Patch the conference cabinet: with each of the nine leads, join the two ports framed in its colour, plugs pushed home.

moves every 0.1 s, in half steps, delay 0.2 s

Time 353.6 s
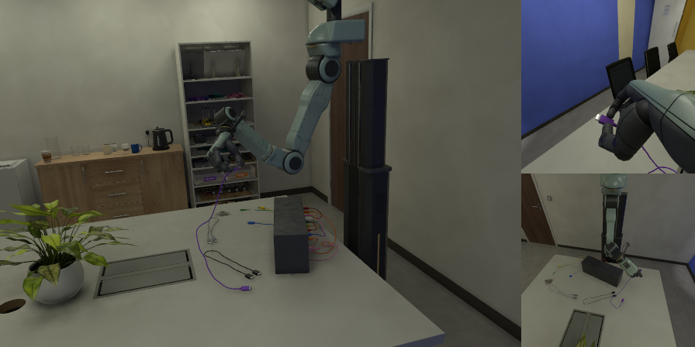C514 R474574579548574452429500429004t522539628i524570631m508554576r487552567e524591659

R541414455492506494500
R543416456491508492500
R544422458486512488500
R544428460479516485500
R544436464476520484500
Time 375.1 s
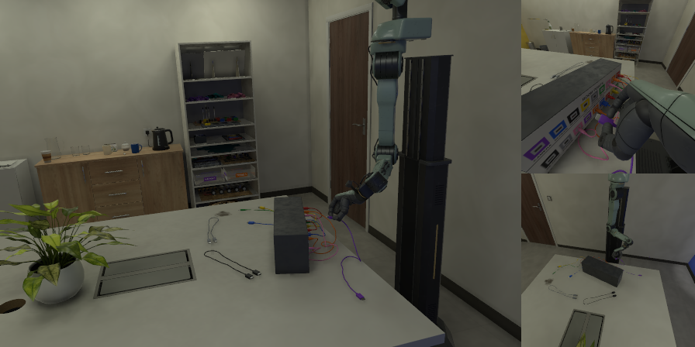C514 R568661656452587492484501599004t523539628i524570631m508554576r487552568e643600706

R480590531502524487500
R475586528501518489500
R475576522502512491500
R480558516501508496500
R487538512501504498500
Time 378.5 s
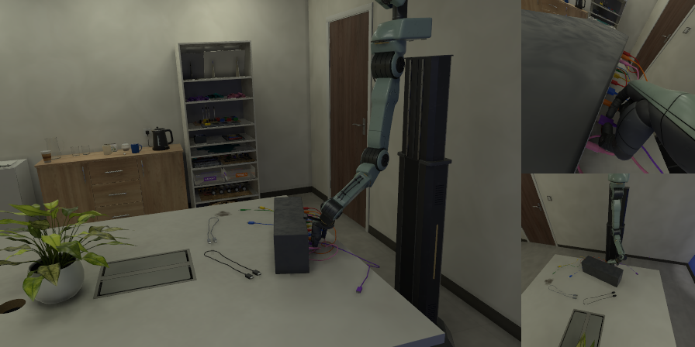C514 R549691667477597506512497599003t522539629i525570632m508554576r487552567e621599682

R494500500
R494500500
R494500502
hold
Rt502508496i501491495
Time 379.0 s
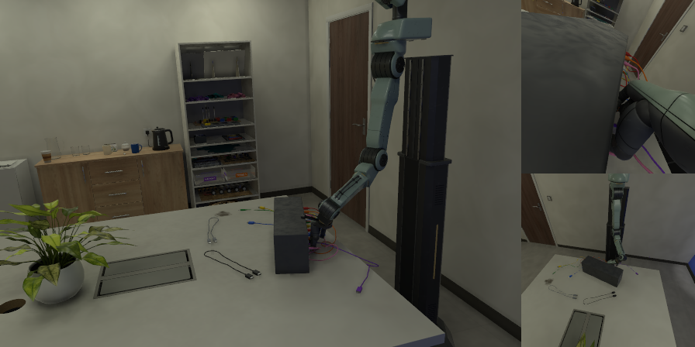C514 R547691667477597506513497599003t522539629i525570632m508554576r487552567e620599681

Rt503510496i501490495
Rt503511495i502489494
Rt503513495i502488493
Rt503514494i502486492
Ri502486492
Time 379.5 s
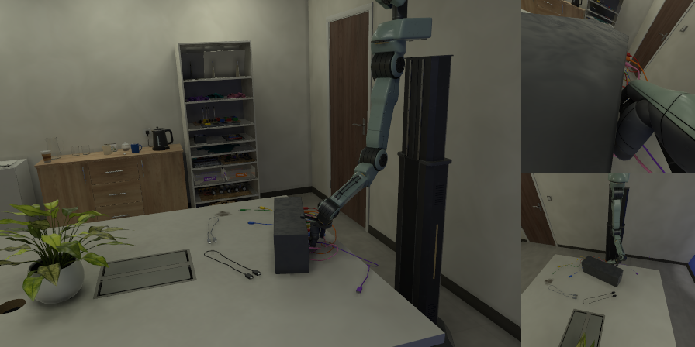C514 R547691667477597506513497599003t521540629i525570632m508554576r487552567e620599681

Rt503513494i503487493
Rt503511495i502489494
Rt503510496i502490495
R504500499t503512495i502488494
R510500499500498500500t503511495i502490494
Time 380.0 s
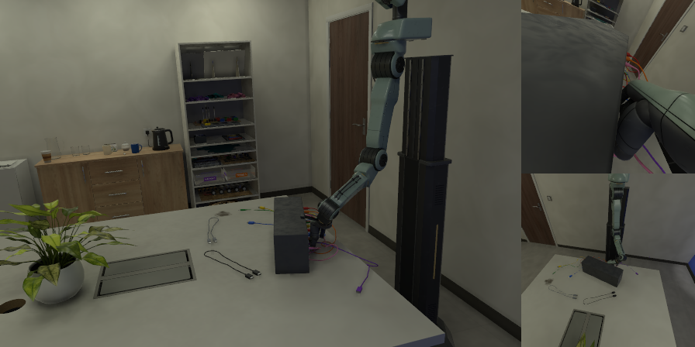C514 R547691667477597506513497599003t521539629i524570632m508554576r487552567e620599681

R513502500t502509496i501491495
R511502501500498500500t501507497i500493496
Ri501493496
R502502499
hold
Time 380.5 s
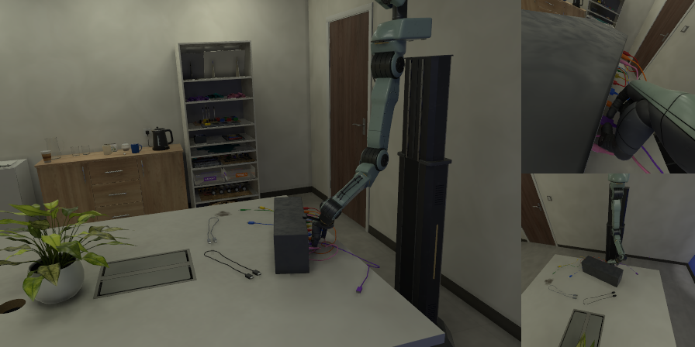C514 R549691667477597506512497599004t523539629i524570632m508554576r487552567e622599682

hold
hold
R498498501501498502500
R498498501501496504500
R498498501502494506500
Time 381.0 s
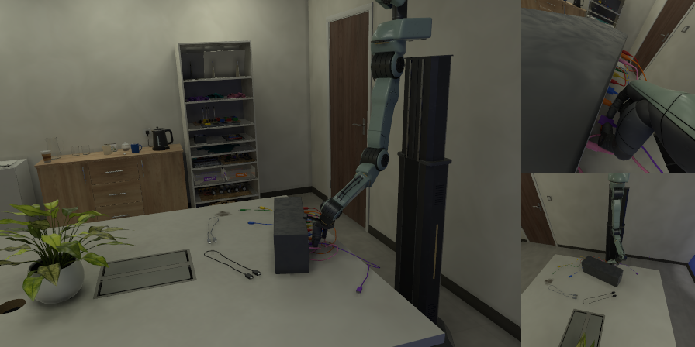C514 R549691667476597506511497599004t523539629i524570631m508554576r487552567e622599682

R498498501502494506500
R496500501501496504500
R494500502
R494500500
R494500500
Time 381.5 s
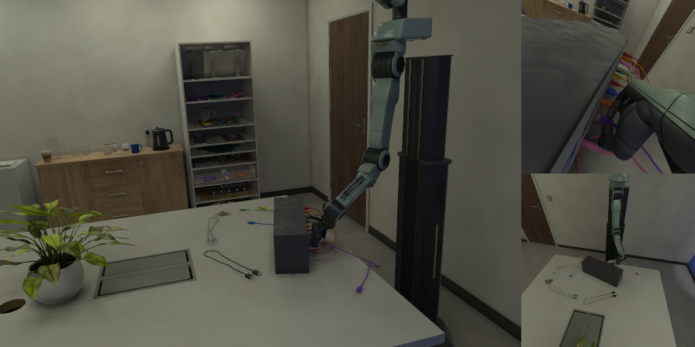C514 R548691667473596506507496600004t523539629i524570631m508554576r487552567e623599683

R494500502
R496500501
Rt502508497i502492496
Rt502509496i502491495
R496500501t502511495i502490494
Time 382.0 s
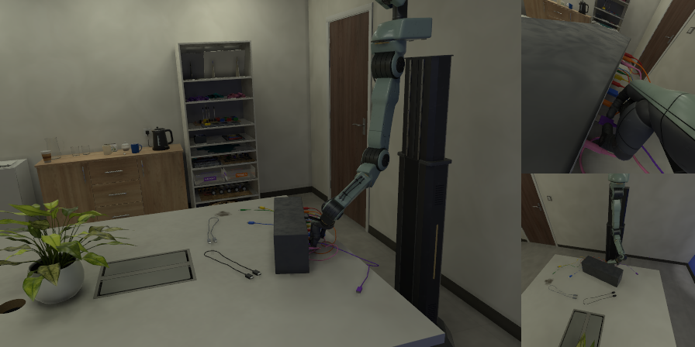C514 R547691667473596506507496600004t522539629i525570632m508554576r487552567e622599683

Rt502512495i502488494
Rt502513494i502487493
Rt503515493i503486492
hold
Rt503513494i502487493
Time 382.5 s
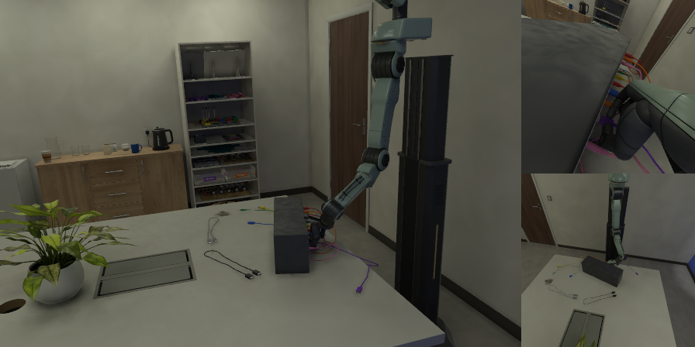C514 R547691667473596506507496600003t522539629i525570632m508554576r487552567e622599683

Rt503514494i500485492
hold
Rt503512495i502487493
R500500500t503511495i503489494
Rt503510495i502490494
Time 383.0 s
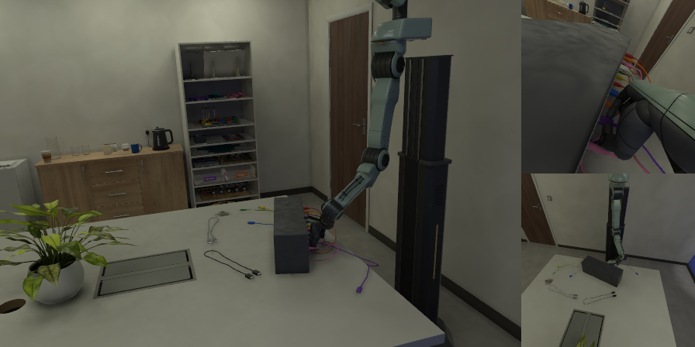C514 R547691667473596506507496600003t522540629i525570632m508554576r487552567e622599683

Rt502511495i501489493
hold
Rt502507497i501493496
Rt503509496i502491495r500500501
R498500499t503514493i503486492m500500501
R493502498498502501500t503515493
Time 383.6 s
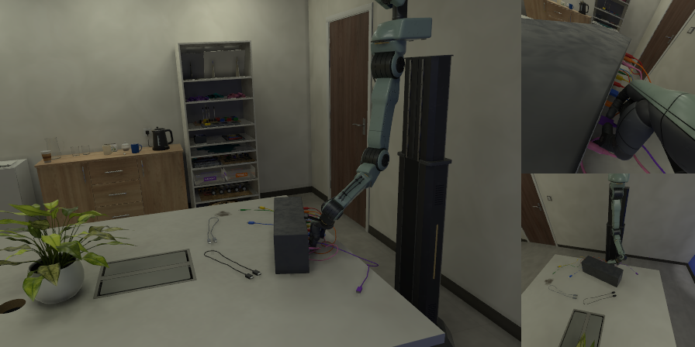C514 R547691667473596506507496600003t522539629i524570632m508554576r487552567e622599683

R491500498499504502500t503517492i502483490
R489500497498506501500t504520490i503480488m500500499
R487500498t504522488i501478485
R485500498498502501500t506525485i501476482
R489500499t507528483i506473480
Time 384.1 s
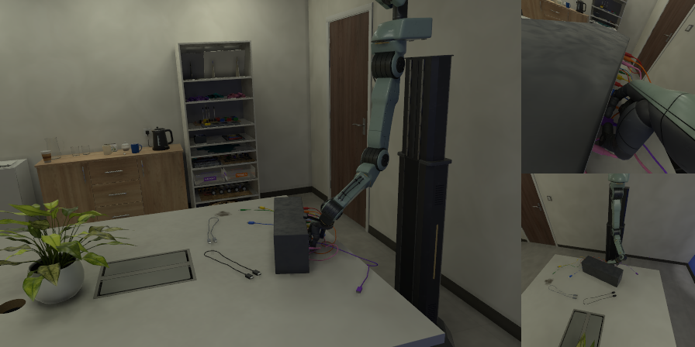C514 R546691667472596506511497599003t520540629i525570632m508554576r487552568e621599682

R487500498t508529481i506472478
R487500498500500500500
hold
hold
R486500496
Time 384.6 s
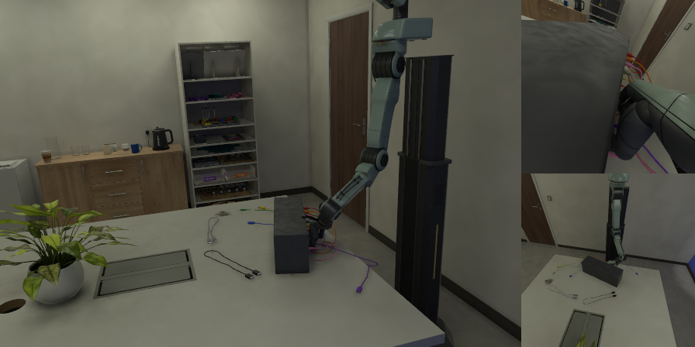C514 R545691667472596506511497599003t520540629i524570632m508554576r487552568e620599681

R486502494
R484502496
R483504499
R484504501
R486502502
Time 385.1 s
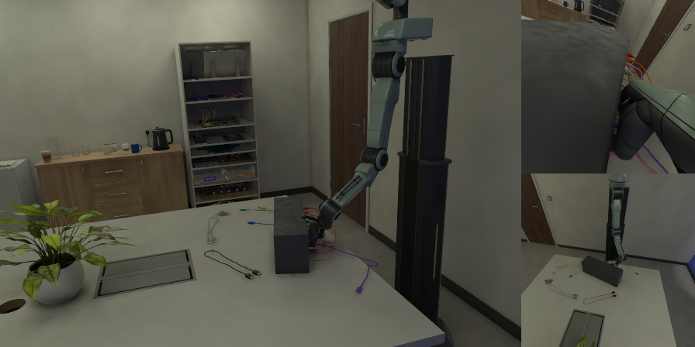C514 R544691667472596506511497599002t520541629i524570632m508554576r487552568e619599681

R488502501
R490500501
R491500498
hold
R495504497
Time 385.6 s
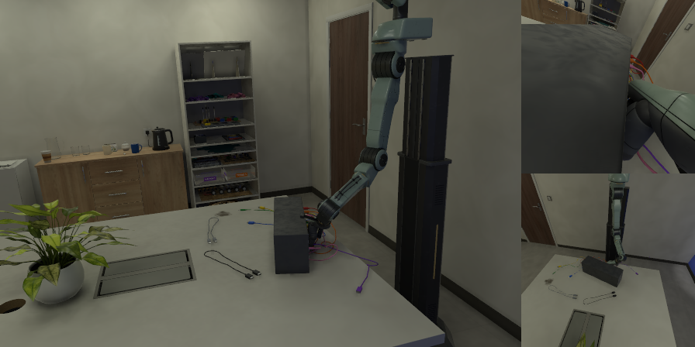C514 R543690667472596506511497599003t522540629i524570632m508554576r487552568e619599681

R496506499
hold
hold
hold
hold
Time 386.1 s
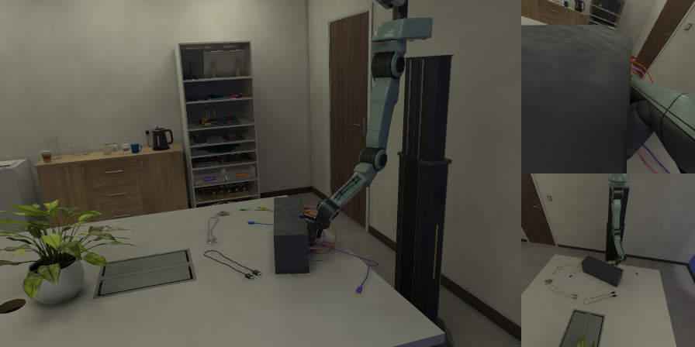C514 R543690667472596506511497599003t523540629i524570632m508554576r487552568e619598681

hold
hold
hold
hold
hold
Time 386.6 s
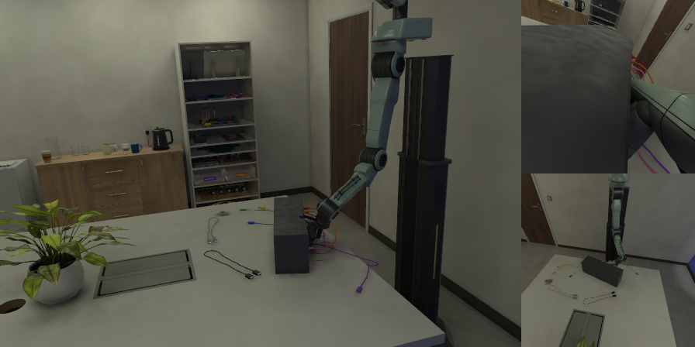C514 R543690667472596506511497599003t524540629i524570632m508554576r487552568e619598681

hold
R500504500
R502502501t504523487i505477484
Rt501508497i502491496
Rt499500500i500501500
Rt500499500
Ri499502500
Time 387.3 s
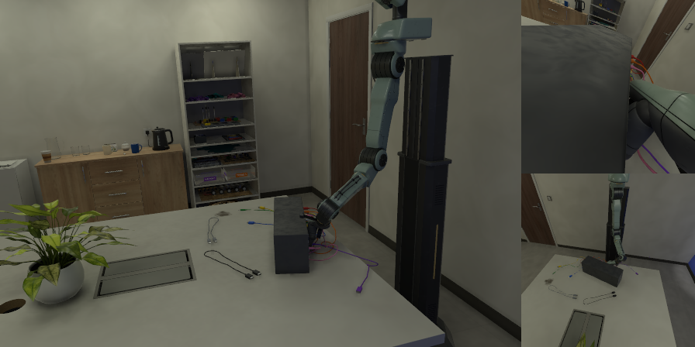C514 R543690667472596506511497599003t524540629i525569632m508554576r487552568e619599681

Rt500498500
Rt500496500i500503500
R500500500t499493499i499507499m500499504r500498503
Rt498493500m500499507r500499506
Ri499504499m500501508r500499506
R502502499m500500507r500499507
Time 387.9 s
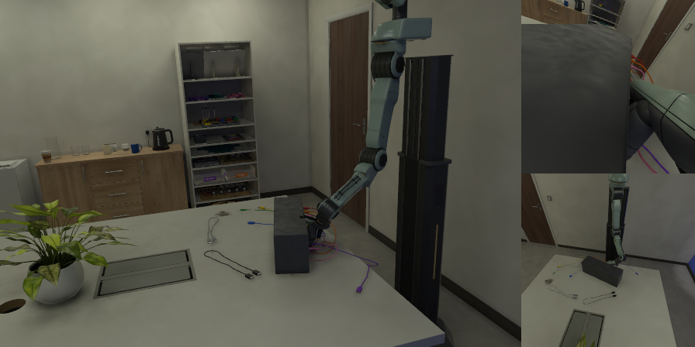C514 R543690667472596505511498599012t523534628i523577631m508553579r487550571e619599681

R512506499498500501500m500500506r500498505
R522510498496502501500t498499500m499499505r500498505
R531514499497502503500i500500499
R531516499497502503500m500500502
R528516502t497500500
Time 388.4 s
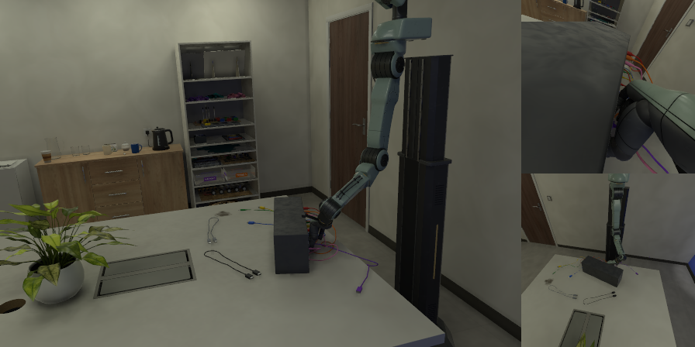C514 R548691666470595503512501599014t524531628i523577630m508552589r487548579e623599683

R519516501498500501500t497500500i500499500
R510512499t499504500i501496501
Rt498504501i500496501
Rt497505500i500495500
R505508503504500499500t497505500i500495500
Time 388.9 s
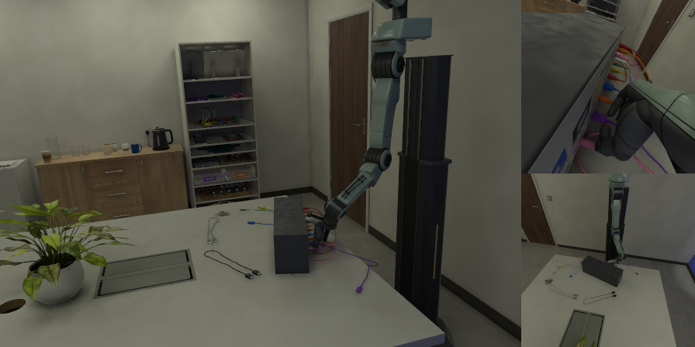C514 R550692666469595500513504599012t525533629i524574631m508553590r487548580e626600686

Rt498505500i501495500
Rt498505500
Rt498504500i500498500
Rt499503500
Rt500504500
